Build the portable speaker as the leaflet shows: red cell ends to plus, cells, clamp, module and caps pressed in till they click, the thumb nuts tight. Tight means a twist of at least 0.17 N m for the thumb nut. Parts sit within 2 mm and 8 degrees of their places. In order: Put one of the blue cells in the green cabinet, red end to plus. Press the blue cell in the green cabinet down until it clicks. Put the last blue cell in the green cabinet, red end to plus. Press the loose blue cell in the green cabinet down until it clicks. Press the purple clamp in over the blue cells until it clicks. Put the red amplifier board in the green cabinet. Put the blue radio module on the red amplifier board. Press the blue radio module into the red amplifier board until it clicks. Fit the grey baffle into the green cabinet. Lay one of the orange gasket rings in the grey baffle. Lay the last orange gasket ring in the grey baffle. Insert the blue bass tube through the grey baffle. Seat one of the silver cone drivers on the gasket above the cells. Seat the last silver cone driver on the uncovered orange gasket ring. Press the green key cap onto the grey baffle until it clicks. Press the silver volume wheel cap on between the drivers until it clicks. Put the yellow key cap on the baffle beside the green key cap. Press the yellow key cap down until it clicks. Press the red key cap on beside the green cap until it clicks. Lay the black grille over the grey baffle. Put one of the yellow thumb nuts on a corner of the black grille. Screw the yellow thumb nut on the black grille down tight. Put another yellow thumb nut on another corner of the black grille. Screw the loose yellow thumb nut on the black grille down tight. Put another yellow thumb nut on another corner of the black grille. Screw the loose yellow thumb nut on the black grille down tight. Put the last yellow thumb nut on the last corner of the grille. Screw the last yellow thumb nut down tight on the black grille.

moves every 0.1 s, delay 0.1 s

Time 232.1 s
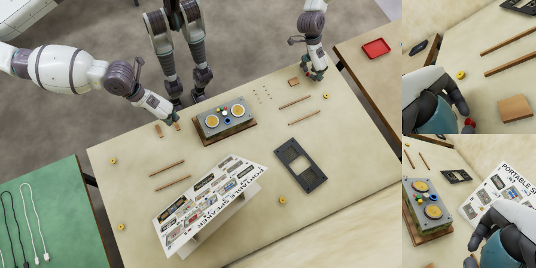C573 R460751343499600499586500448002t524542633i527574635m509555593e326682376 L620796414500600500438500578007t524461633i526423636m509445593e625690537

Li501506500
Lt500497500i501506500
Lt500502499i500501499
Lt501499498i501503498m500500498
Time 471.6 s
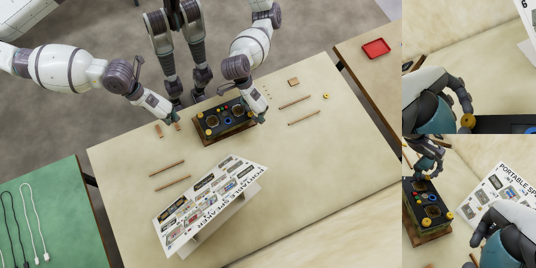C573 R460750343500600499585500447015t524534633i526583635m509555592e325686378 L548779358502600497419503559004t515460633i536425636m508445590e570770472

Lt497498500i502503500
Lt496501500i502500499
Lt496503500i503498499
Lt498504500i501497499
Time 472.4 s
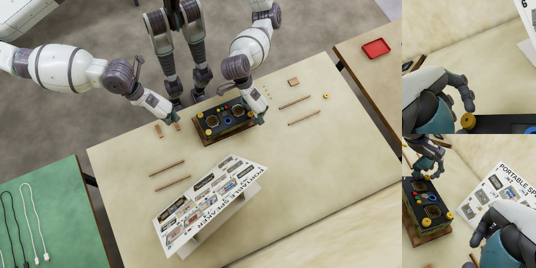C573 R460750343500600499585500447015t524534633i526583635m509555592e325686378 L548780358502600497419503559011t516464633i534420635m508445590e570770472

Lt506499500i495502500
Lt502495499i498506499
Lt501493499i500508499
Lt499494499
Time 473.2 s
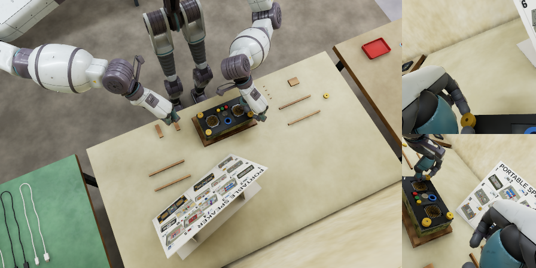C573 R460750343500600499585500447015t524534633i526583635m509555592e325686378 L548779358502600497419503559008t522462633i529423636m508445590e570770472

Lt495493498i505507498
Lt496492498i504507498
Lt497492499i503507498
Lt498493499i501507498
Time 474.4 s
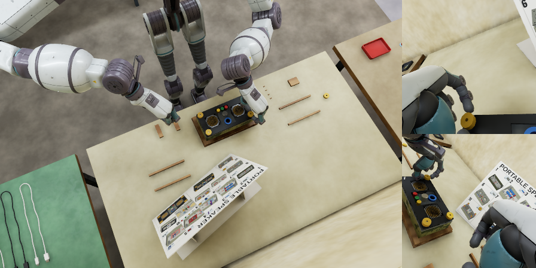C573 R460750343500600499585500447015t524534633i526583635m509555592e325686378 L548780358502600497419503559011t517464633i533420636m508445590e570770472

Lt503497499i497505499
Lt501494499i499508499
Lt500494499i501507499
Lt499495499
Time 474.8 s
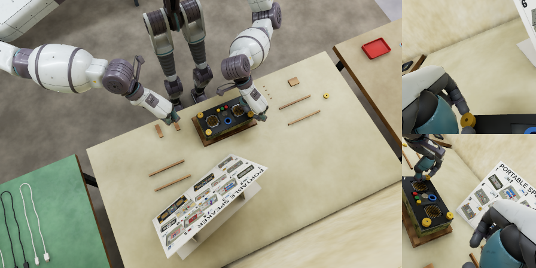C573 R460750343500600499585500447015t524534633i526583635m509555592e325686378 L548780358502600497419503559009t524463632i526422635m508445590e570770472

Lt498495499i503505498
Lt497495499i504505498
Lt496494499i505506498
Lt495493498i505507498
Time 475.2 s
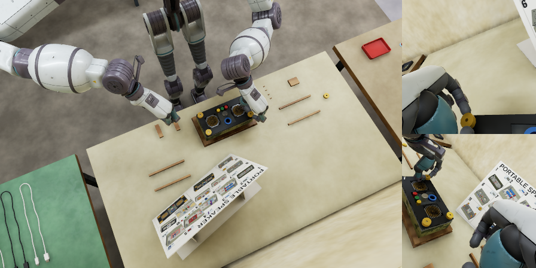C573 R460750343500600499585500447015t524534633i526583635m509555592e325686378 L548779358502600497419503559008t520462633i531423636m508445590e570770472

Lt495492498i504508498
Lt496492499i503508498
hold
Lt497498500i502502499
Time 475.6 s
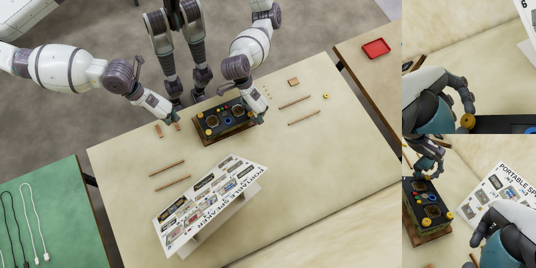C573 R460750343500600499585500447015t524534633i526583635m509555592e325686378 L548779358502600497419503559002t513458633i537426636m508445590e570770472

Lt496501500i503499500
Lt496503500i504498500
Lt499504500i500497500
Lt506505500i495495500
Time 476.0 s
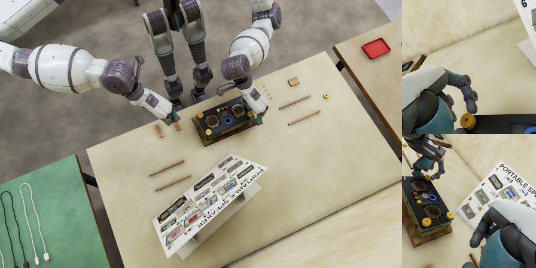C573 R460750343500600499585500447015t524534633i526583635m509555592e325686378 L548780358502600498419503559004t508459633i541425636m508445590e570770472

Lt512505499i489494499
Lt514504499i488495499
Li491499500
Lt505498500i496503500
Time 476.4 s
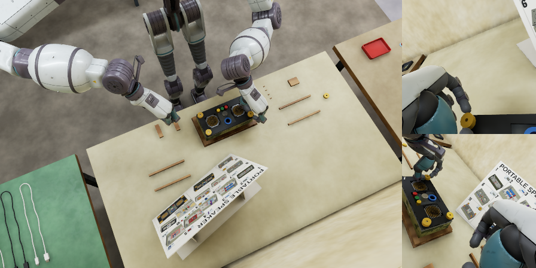C573 R460750343500600499585500447015t524534633i526583635m509555592e325686378 L548780358502600497419503559013t523465632i528419635m508445590e570770472

Lt501495500i499507499
Lt500493499i500507498
Lt499495499i501506499
Lt498495499i502505499
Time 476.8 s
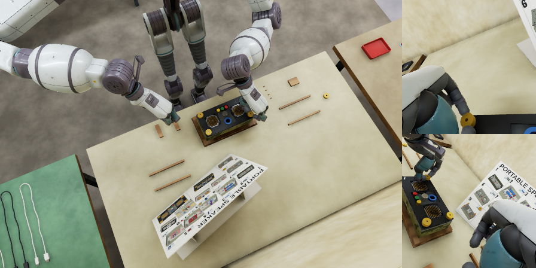C573 R460750343500600499585500447015t524534633i526583635m509555592e325686378 L548780358502600497419503559008t524463633i526423635m508445590e570770472

Lt497495499i503505499
Lt496494499i504506498
Lt495494499i505507498
Lt495493498i505507498
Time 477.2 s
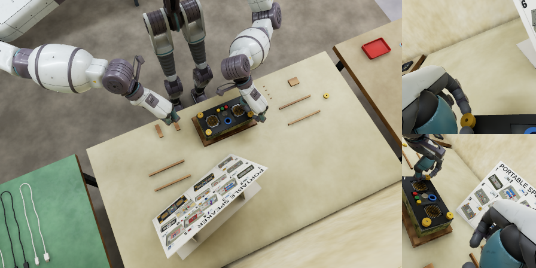C573 R460750343500600499585500447015t524534633i526583635m509555592e325686378 L548779358502600497419503559007t519461633i532424636m508445590e570770472

Lt496492498i504508498
Lt497492499
Lt498493499i501507498
Lt496500500i503501499
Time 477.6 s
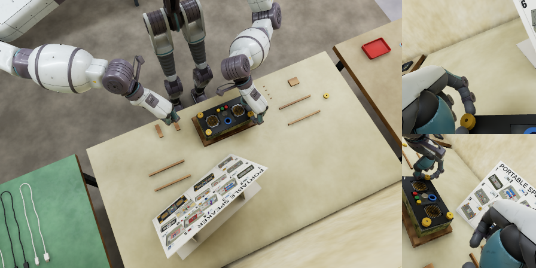C573 R460750343500600499585500447015t524534633i526583635m509555592e325686378 L548779357502600497419503559002t513458633i538426636m508445590e570770472

Lt495503499i504498499
Lt497504500i502497500
Lt503505500i497495500
Lt510505500i491494500
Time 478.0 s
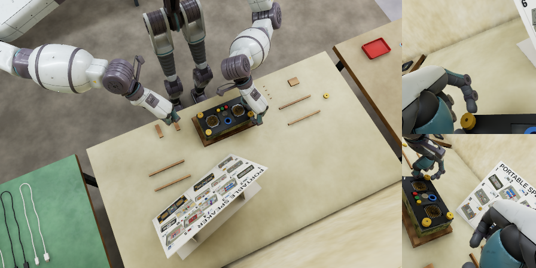C573 R460750343500600499585500447015t524534633i526583635m509555592e325686378 L548780358502600497419503559006t509461633i540424636m508445590e570770472

Lt514505500i488494500
Lt511503500i489497500
Lt506499500i494501500
Lt503496499i498506499
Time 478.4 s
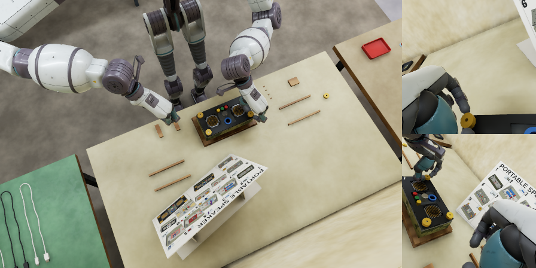C573 R460750343500600499585500447015t524534633i526583635m509555592e325686378 L548780358502600497419503559014t523466633i528418636m508445590e570770472

Lt501493499i500508499
Lt500494499i501507499
Lt499495499
Lt498495499i503505498
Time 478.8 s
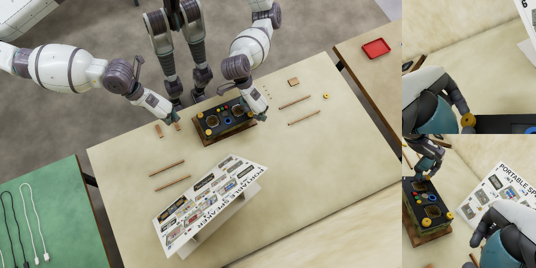C573 R460750343500600499585500447015t524534633i526583635m509555592e325686378 L548779358502600497419503559009t523463633i527423636m508445590e570770472

Lt496494498i504506497
Lt495494498i505506498
Lt495493498i505507498
Lt496492499i504508498
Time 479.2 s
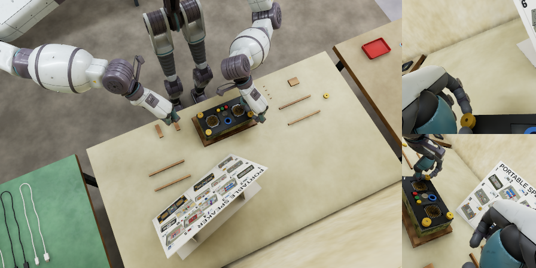C573 R460750343500600499585500447015t524534633i526583635m509555592e325686378 L548780358502600497419503559006t517461633i533424636m508445590e570770472

Lt497492499i503508498
Lt498493499
Lt497499500i502502500
Lt496502500i503499500
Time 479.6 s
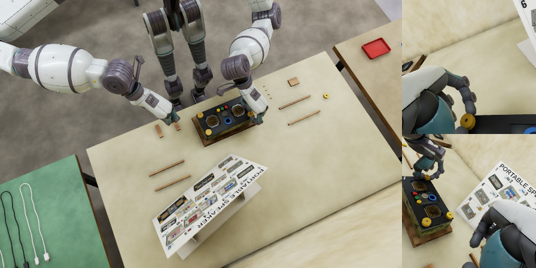C573 R460750343500600499585500447015t524534633i526583635m509555592e325686378 L548779357502600497419503559001t512457633i539427636m508445590e570770472

Lt496503500i503497500
Lt500505500i500496499
Lt507505499i494494499
Lt513505500i489494500
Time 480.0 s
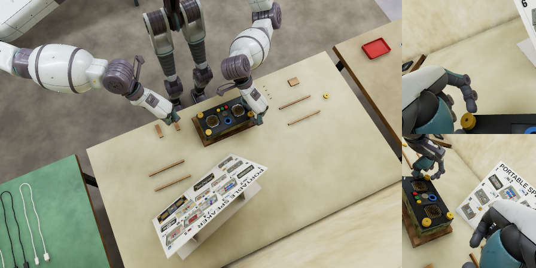C573 R460750343500600499585500447015t524534633i526583635m509555592e325686378 L548780358502600497419503559007t510461633i540424636m508445590e570770472

Lt513504500i488495500
Lt509501500i492500500
Lt504497499i496504499
Lt501494499i499508499
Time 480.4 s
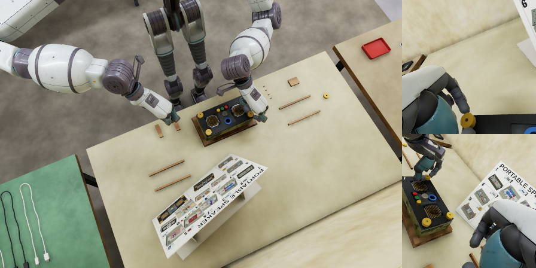C573 R460750343500600499585500447015t524534633i526583635m509555592e325686378 L548780358502600497419503559013t524465633i527419635m508445590e570770472

Lt499494499i500507499
Li501506499
Lt498495499i502505498
Lt497495499i504505498
Lt495494498i505506498
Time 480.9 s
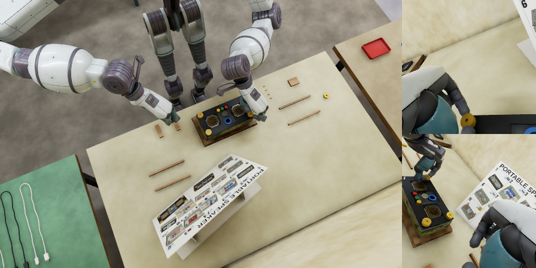C573 R460750343500600499585500447015t524534633i526583635m509555592e325686378 L548779358502600497419503559008t523462633i527423636m508445590e570770472

Lt495493498i505507498
Lt495493498i504507498
Lt496492499i504508498
Lt497492499i502508498
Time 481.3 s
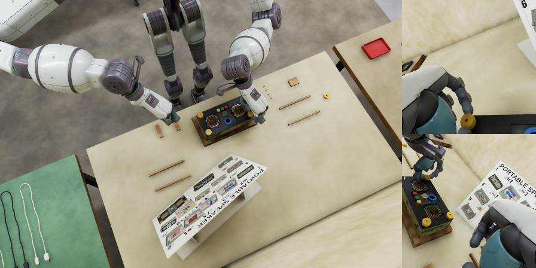C573 R460750343500600499585500447015t524534633i526583635m509555592e325686378 L548780358502600497419503559005t515460633i535425636m508445590e570770472

Lt497497500i503503499
Lt496500500i502500500
Lt496503500i503498500
Lt498504500i501497500
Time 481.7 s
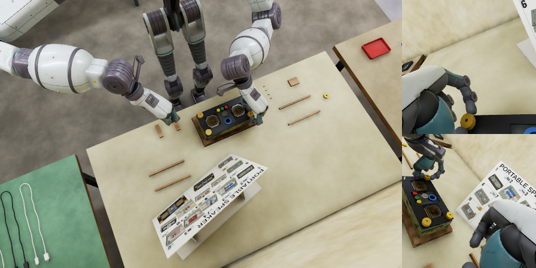C573 R460750343500600499585500447015t524534633i526583635m509555592e325686378 L548780358502600497419503559002t510458633i540426636m508445590e570770472

Lt504505500i496495500
L500500500t511505500i491494500
Lt514504500i488495500
Li490498499
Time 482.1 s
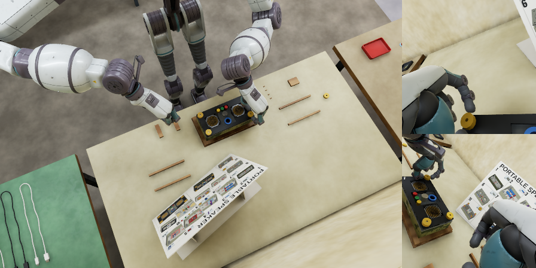C573 R460750343500600499585500447015t524534633i526583635m509555592e325686378 L548780358502600497419503559010t514463633i536421636m508445590e570770472

Lt505499499i494502499
Lt502496499i498506499
Lt501493499i500508499
Lt500494499i501506499
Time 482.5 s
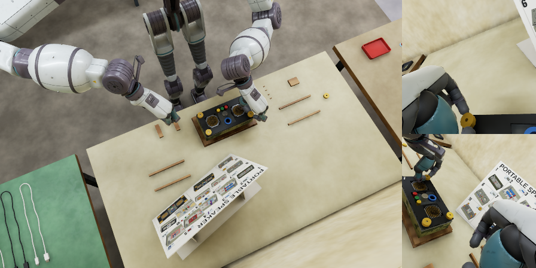C573 R460750343500600499585500447015t524534633i526583635m509555592e325686378 L548780358502600497419503559010t524464632i526422635m508445590e570770472

Lt499495499i502505499
Lt497495498i503505498
Lt496494498i504506498
Lt495494499i505506498
